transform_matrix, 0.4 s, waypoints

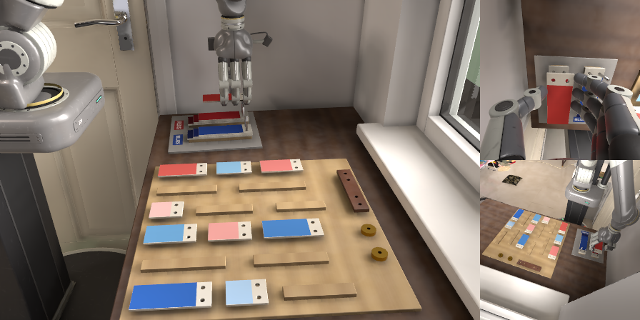R 478 267 98, 0 -1 -100, 12 -99 1, 46, tips 0 -36 176, 30 34 178, 0 34 178, -30 34 178. Camera 549 -877 548, -5 86 -50, 100 4 -2
matrix: 0.993 0.121 -0.004 0.478 0.121 -0.993 -0.009 0.267 -0.005 0.008 -1.000 0.098; gripper: 0.046; thumb: 0.000 -0.036 0.176; index: 0.030 0.034 0.178; middle: 0.000 0.034 0.178; ring: -0.030 0.034 0.178

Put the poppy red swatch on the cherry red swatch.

matrix: 0.993 0.122 -0.005 0.477 0.122 -0.993 -0.004 0.269 -0.005 0.003 -1.000 0.096; gripper: 0.031; thumb: 0.000 -0.031 0.175; index: 0.030 0.031 0.178; middle: 0.000 0.031 0.178; ring: -0.030 0.032 0.177
